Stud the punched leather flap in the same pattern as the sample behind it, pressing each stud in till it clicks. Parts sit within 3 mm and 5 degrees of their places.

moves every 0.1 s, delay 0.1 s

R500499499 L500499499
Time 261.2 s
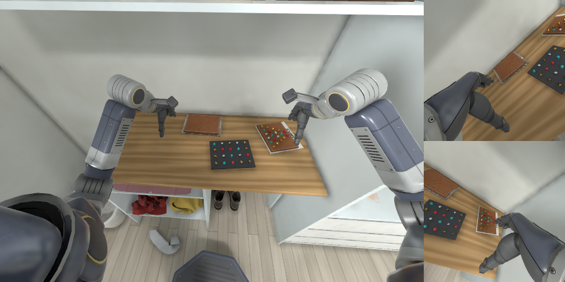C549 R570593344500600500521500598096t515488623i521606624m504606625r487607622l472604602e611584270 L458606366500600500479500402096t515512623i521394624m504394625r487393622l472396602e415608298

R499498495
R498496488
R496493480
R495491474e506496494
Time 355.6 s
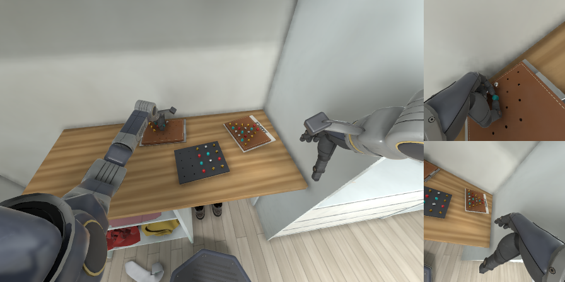C549 R562580307500600500519500598096t515488623i521606624m504606625r487607622l472604602e625557252 L436651409500600500511500401007t517469607i518440608m507454562r490457556l478458551e422604306

L500493499i500499500m500501503r500501502l500501502
L500490498t500495500i500505500m500502512r500502510l501503509
L501490498t500495500r500502510
L501493498i500505500
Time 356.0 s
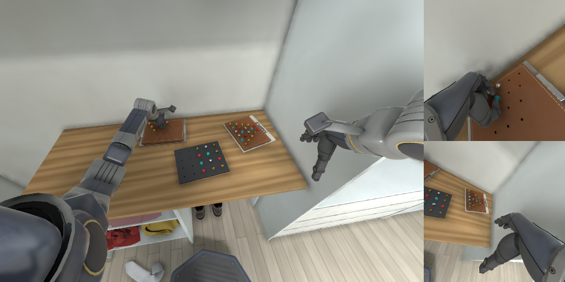C549 R562580307500600500519500598096t515488623i521606624m504606625r487607622l472604602e625557252 L436647409500600500511500401000t517465607i518443608m507457572r490460564l479461558e422603306

Lt500497500i501505500
L500500499i501505500
Lt500498500
L500501499t500497500
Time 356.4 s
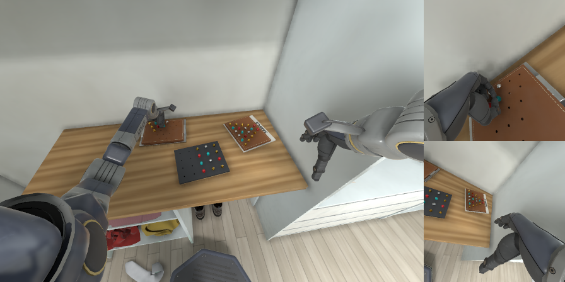C549 R562580307500600500519500598096t515488623i521606624m504606625r487607622l472604602e625557252 L436647409500600500511500401000t518462607i519448608m507456574r490460566l479461560e422603306

L500502499t500496500
L500505498t500495499
L500508497t500498498i500503498m500500499r500500498l500499499
L499513497t502486491i503513491m500500497r500500497l500499498
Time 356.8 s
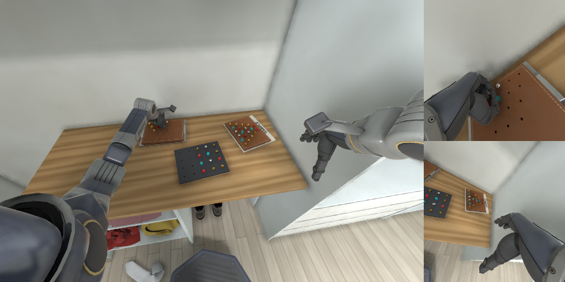C549 R562580307500600500519500598096t515488623i521606624m504606625r487607622l472604602e625557252 L436648409500600501511501401000t517460607i519448608m507456574r490460566l479461560e422604306

L498519496t504476481i505523481l501500497
L498523495t506471475i507526475m500500497r500500497l501500497
L498527494i507526476m500500497r500500497
L498529494t506471477m500500497r500500497l500500498
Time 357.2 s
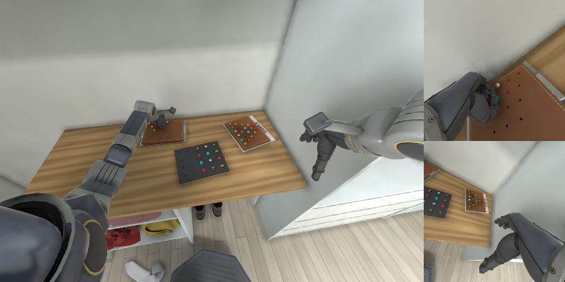C548 R562580308499600501519499598096t515488623i521606624m504606625r487607622l472604602e624557254 L435649411501600503511503401000t517458603i520448605m507456570r490460562l479461556e422605307

Lt506472478i507527478m500500497r500500497l500500498
L497528495t506473479m500500497l500499498
Lm500500497r500499497l500499498
Lm500500497l500499498
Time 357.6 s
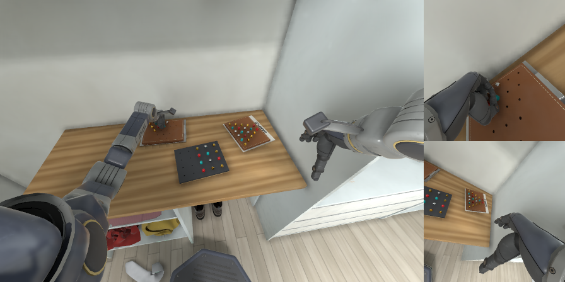C548 R562580308499600501519499598096t515488623i521606624m504606625r487607622l472604602e624557254 L435649411501600504511504401000t517458603i520447604m507456566r491460559l479460554e422605307

L498522496t505476483i506525483m500500499r500500499l500500499
L499511498t502489494i502512494m500500502r500501502l500500502e499496502
L500502499t501506502i499494502m500500504r500501506l500501504
L501495500t500514504i498487503m499500509l501502504
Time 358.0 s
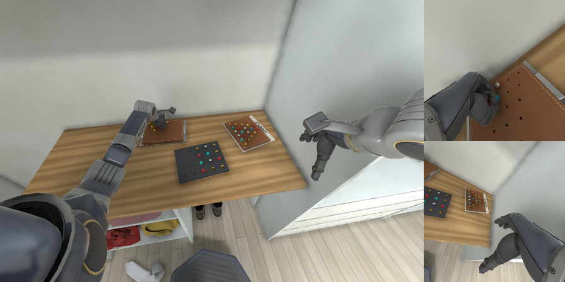C549 R562580308500600500519500598096t515488623i521606624m504606625r487607622l472604602e624557253 L436649410500600502511501401000t517458604i520448605m507456566r491460559l478460553e422604306

L502486499l501502503
L504478496t500510503m500500502r500500502l501501502
L509475492500502500500t500503499i499497500m500500502r500500502l500500502
L517475487500504500500m500500501
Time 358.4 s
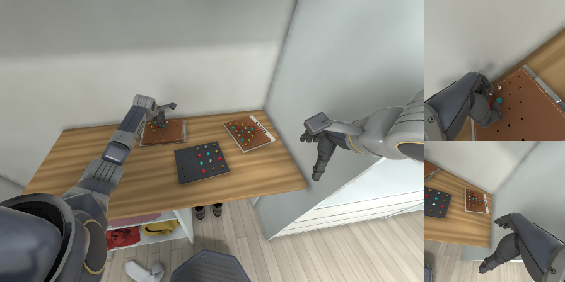C549 R562580307500600500519500598096t515488623i521606624m504606625r487607622l472604602e625557252 L438641408500600500510500400011t517472607i518435608m506457573r491460564l479462558e421603306

L527478482500506500500t500500499r499500502
L536482477500508500500r499499501l500499501
L541486474500509500500e501507495
L544490472499510500500
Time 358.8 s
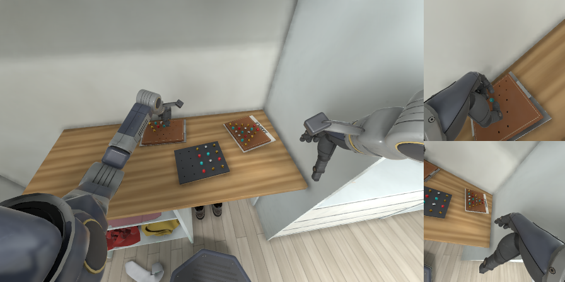C549 R562580307500600500519500598096t515488623i521606624m504606625r487607622l472604602e625557252 L453633398500600501499501400012t517472606i517434608m506457574r490460566l479461559e421606303

L544494471499510500500
L545498472500510500500
L544503472500510500500
L543507472499510500500e508508496
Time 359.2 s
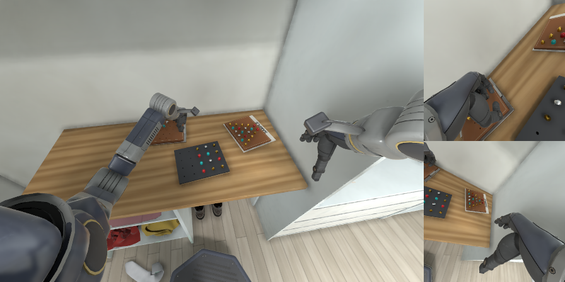C549 R562580307500600500519500598096t515488623i521606624m504606625r487607622l472604602e624557252 L472632385500600501483500401012t517472606i517434608m506457574r490460566l479461559e424611301

L542511473499510499500e508508496
L538516475500509499500e510510494
L532519480500507500500
L523521485500505500500
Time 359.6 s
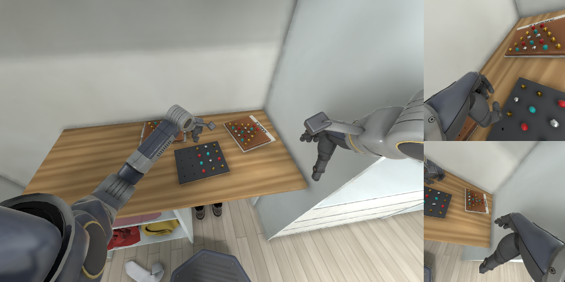C549 R562580307500600500519500598096t515488623i521606624m504606625r487607622l472604602e624557252 L489639375500600500470500405012t517472606i517434608m506457574r490459566l479461559e428615298

L513520490500504500500
L505516495
L501510498
L500504499
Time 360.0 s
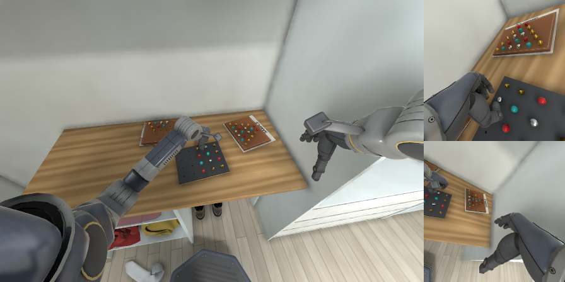C549 R562580307500600500519500598096t515488623i521606624m504606625r487607622l472604602e624557252 L493646372500600500467500406012t517472606i517434608m506457574r490459566l479461559e430617296

hold
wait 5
L499500500
hold
hold
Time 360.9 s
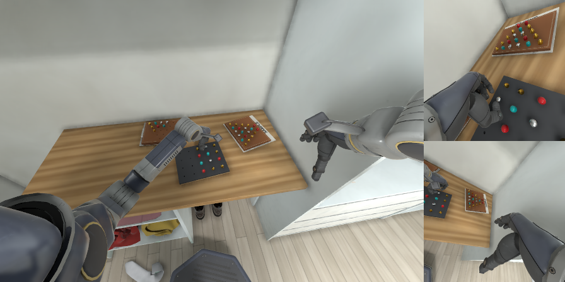C549 R562580307500600500519500598096t515488623i521606624m504606625r487607622l472604602e624557252 L493646372500600500467500406012t517472606i517434608m506457574r490459566l479461559e430618295

L499499499
hold
L499501499
L499508498
L499514498t500496500i500504500
L500513499t500495500i501505500
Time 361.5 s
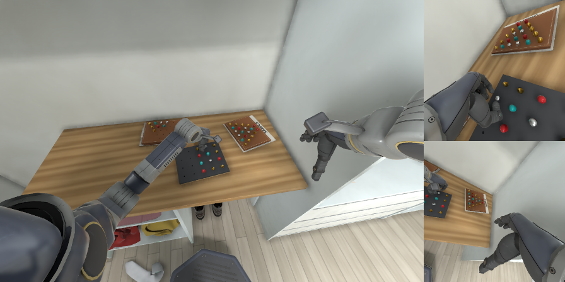C549 R562580307500600500519500598096t515488623i521606624m504606625r487607622l472604602e624557252 L493650372500600500467500406011t517471606i517435608m506457574r490459566l479461559e430619294

L500508499i501505500
L500503499i501505500
Lt500499500i500505500
Lt500498500i500505500
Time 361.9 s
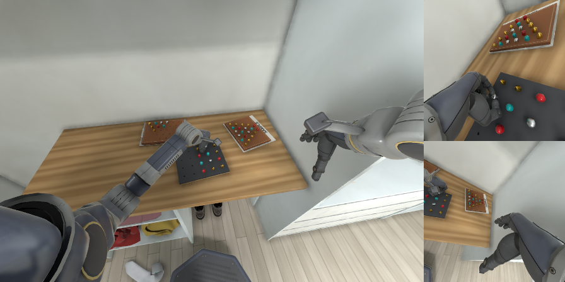C549 R562580307500600500519500598096t515488623i521606624m504606625r487607622l472604602e624557252 L493652372500600500467500406003t517467606i518441608m506457574r490459566l479461559e430619293

Lt500502500i499500500
L499497498t501497498i501503498m500500499r500500499l500500499
L499492499t501493496i501507496m500500497r500500497l500500497
L497485501t501492496l501500497
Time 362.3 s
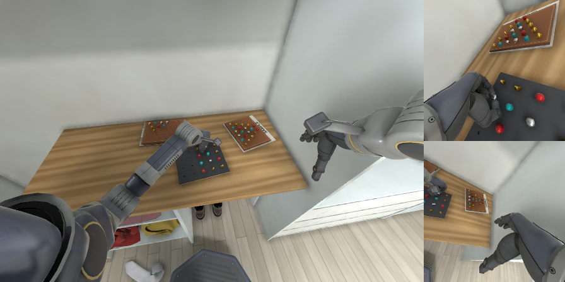C549 R562580307500600500519500598096t515488623i521606624m504606625r487607622l472604602e624557252 L493651372500600500467500406002t518467606i519442607m506457573r490459565l478461559e430619293

L494479502500499499500t500497498i501504498m500500497r500500497
L486476505500497499500t500498499i501502499m500500497r500500497l501499498e493490509
L476475510500495500500m500500497l501499498
L466477515500493500500m500500497r500500497l500500498
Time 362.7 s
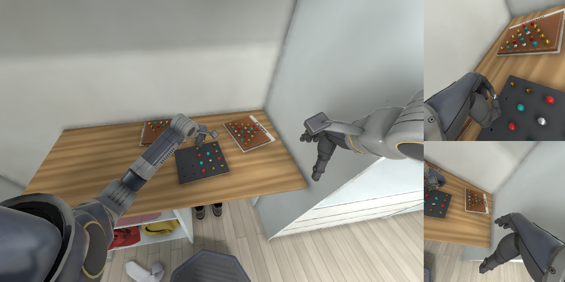C549 R562580307500600500519500598096t515488623i521606624m504606625r487607622l472604602e624557252 L488642374500600500470500405001t518466605i519442607m506456569r490460561l479460555e428617296

L459480518500491500500t500497499i500505498m500500497l500500498
L455485520500490500500m500500497r500499497l500500498
L454489521500490500500e487490505
L453493521500490500500i501505498m500499497r500499498l500499498e486489504
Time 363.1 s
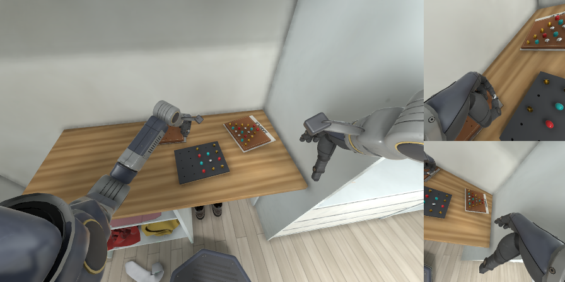C549 R562580307500600500519500598096t515488623i521606624m504606625r487607622l472604602e624557252 L468634384501600500485500401001t518466606i518443607m506456565r490459558l479460553e422612298

L452497521500490500500
L452501521500490500500
L453505520501490500500r500499499l500499499
L457511519501491501500t500495498i501506497
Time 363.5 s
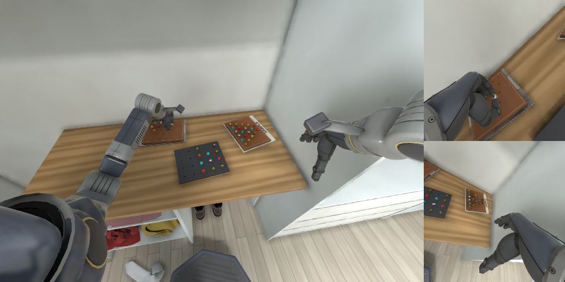C549 R562580307500600500519500598096t515488623i521606624m504606625r487607622l472604602e625557252 L447635394501600500501500400002t518466606i519443608m506455563r490458557l478459551e418609299

L462515517500492501500t500494497i501507496r500499499
L471518513500494500500t500493497i501508496
L480520508501496500500t501492496i502509495e498499500
L489517504t501491496i502510495
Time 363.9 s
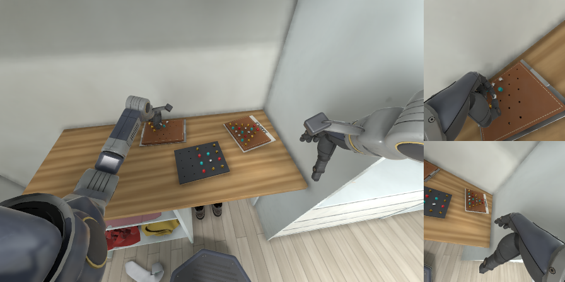C549 R562580307500600500519500598096t515488623i521606624m504606625r487607622l472604602e625557252 L434642401501600499510499400001t517466606i518443608m506455563r490458556l478458551e418607300

L496512501t501492496i502509495r499499500
L500507499500499500500t501495498i501506497
Lt500496498i500505497
hold
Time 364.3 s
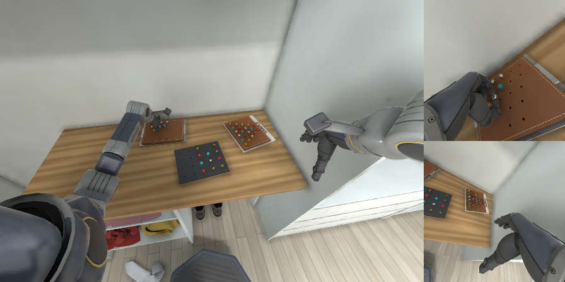C549 R562580307500600500519500598096t515488623i521606624m504606625r487607622l472604602e625557252 L432646402501600500512500401002t518466606i518443608m506455563r490457556l478458551e418608300

Li501505497
hold
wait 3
L501499499
hold
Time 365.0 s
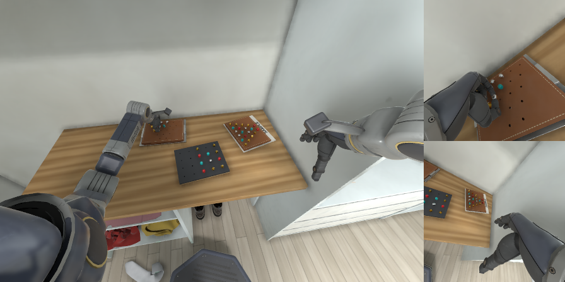C549 R562580307500600500519500598096t515488623i521606624m504606625r487607622l472604602e625557252 L432646402501600500512500401002t517466606i518443608m506455563r489457556l478458551e418608300

hold
hold
L500503499
L500507499
L500507499
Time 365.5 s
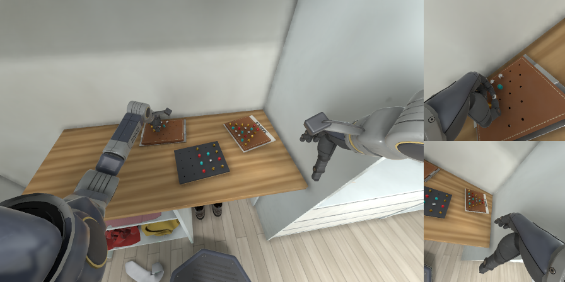C549 R562580307500600500519500598096t515488623i521606624m504606625r487607622l472604602e625557252 L433648402501600500512500401002t517466606i518443608m506455563r489457556l478458551e418608300

L499506499
L499504499
L500503499
hold
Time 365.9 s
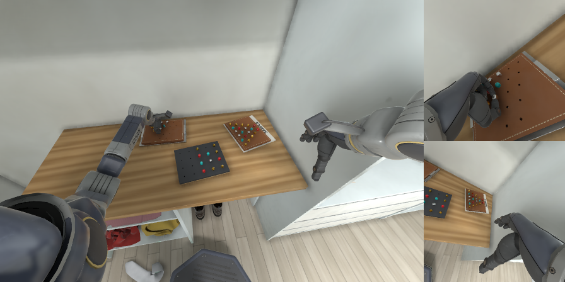C549 R562580307500600500519500598096t515488623i521606624m504606625r487607622l472604602e625557252 L432650402501600500512500401002t517466606i518443608m506455563r489457556l478458551e418609299

L500500499
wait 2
Lt500498500i500503499
Lt501500500i500501500
Lt500502500i500498500
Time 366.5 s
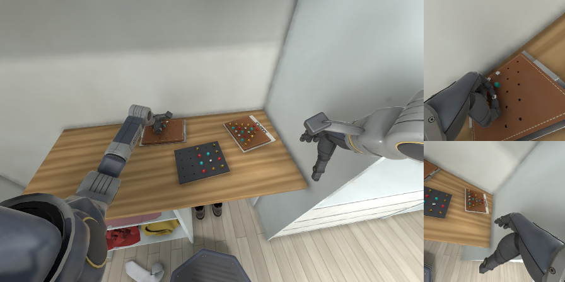C549 R562580307500600500519500598096t515488623i521606624m504606625r487607622l472604602e625557252 L432651402501600500512500401002t517466606i518443608m506455563r489457556l478458551e418609299

Lt500502499i500497499
hold
Lt500501500i500499500
L500497499t500499500
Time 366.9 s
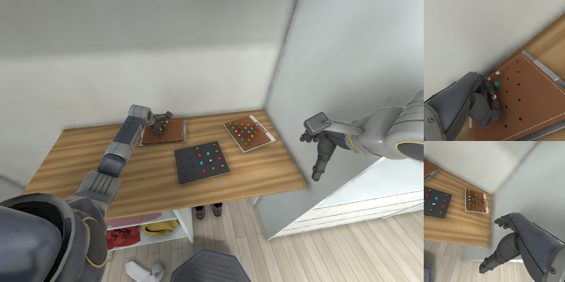C549 R562580307500600500519500598096t515488623i521606624m504606625r487607622l472604602e625557252 L432651402501600500512500401005t517468606i518440607m506455563r489457556l478458551e418609299

L500492499
L500489499t500495500i500504500m500501511r501503510l501503509
L501491498501500501500
L501494498i500505500m500500509
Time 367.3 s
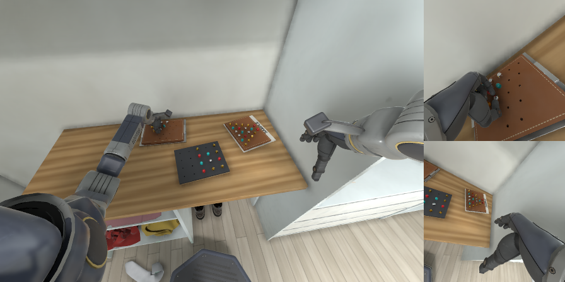C549 R562580307500600500519500598096t515488623i521606624m504606625r487607622l472604602e625557252 L433648402501600500512500401003t517467606i518441608m506456566r490458558l478459553e418608299

Lt500498500i501505500
L500499499i501505500
Lt500498501
L500501499t500498501i500502500
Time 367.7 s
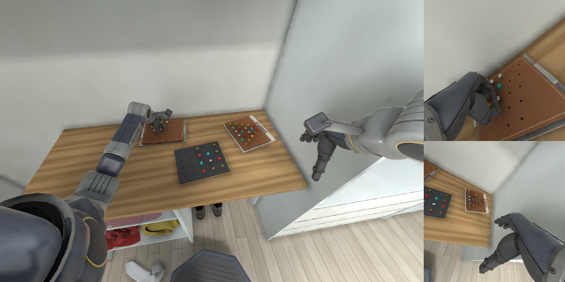C549 R562580307500600500519500598096t515488623i521606624m504606625r487607622l472604602e625557252 L433647401500600501512501401000t518463606i519448608m506456574r490460566l479461559e418609299

L500503499t500496500
L500505499t500495500
L499507498t501496497i501504497m500500499
L499512497t501493495i501508495m500500497r500500498l500499498
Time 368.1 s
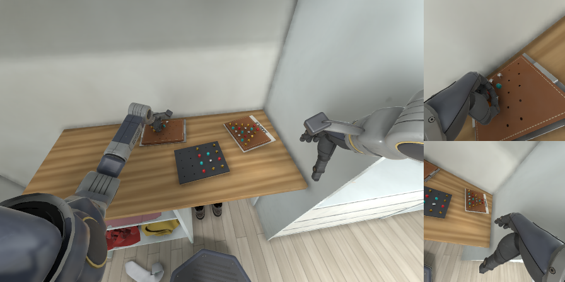C549 R562580307500600500519500598096t515488623i521606624m504606625r487607622l472604602e625557252 L433648402500600501512501401000t517460607i519448608m506456574r490460566l479461559e418609299

L499517496t503481487i504518487r500500497
L499521495t505473478i504525478m500500497l501500497
L499525495t506472477i504525478m500500497r500500497l501499498
L497527494i506526477m500500497r500500497l501499498
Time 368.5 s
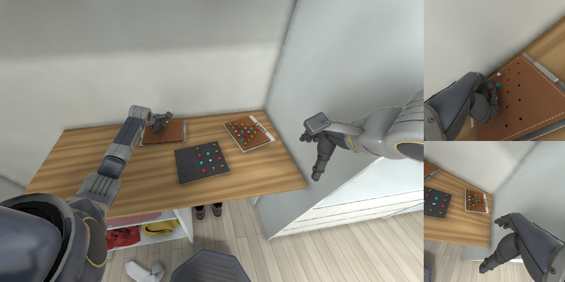C549 R562580308500600500519500598096t515488623i521606624m504606625r487607622l472604602e624557253 L433649403500600503511503401000t517459604i521450605m506456571r491460563l479460557e418610299

Lm500500497l500500498
Lm500500497r500500497l500500498
Lm500500497l500500498
Lm500500497r499499497l500500498
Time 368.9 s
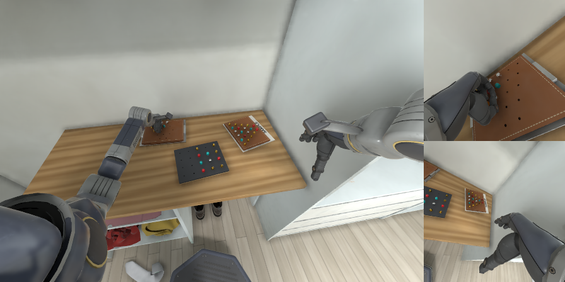C548 R562580308499600501519500598096t515488623i521606624m504606625r487607622l472604602e624557254 L432649403500600505511505401000t516458603i520448605m506456567r491460559l479460554e418611300

L497521496t506476482i505525482m500500499r499500499l500500499
L498510498t504489494i502511493m500500503r500500502l500500502
L498502499t502506502i499493501m500500506r500500504l500501506
L498494499t501514503i498486502m500500506r500500507e496493504
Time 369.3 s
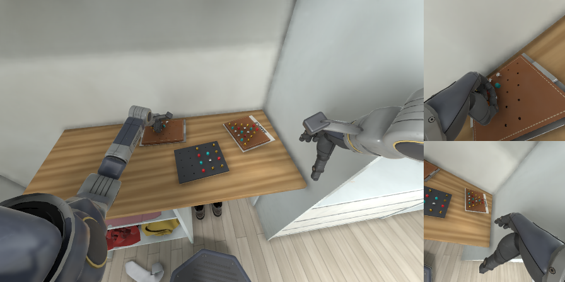C549 R562580308499600500519500598096t515488623i521606624m504606625r487607622l472604602e624557253 L432649402500600503511503401000t516458604i520448605m506456566r490460559l478460553e418610300

L501485498m500499504l500501504
L505478495500501500500m500500502
L512477490500503500500t500503500i499498501m500500503
L521478485500506500500r500500501
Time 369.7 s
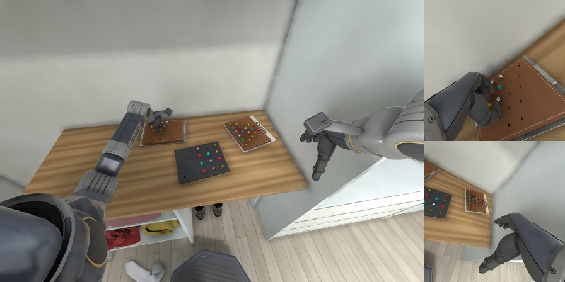C549 R562580307500600500519500598096t515488623i521606624m504606625r487607622l472604602e625557252 L434643400500600501510501401011t517471607i518435607m506456572r490460565l478461559e417608299

L530481479500508500500
L537483474500509500500
L541486470499510500500e502507494
L543490469499511500500e503507495
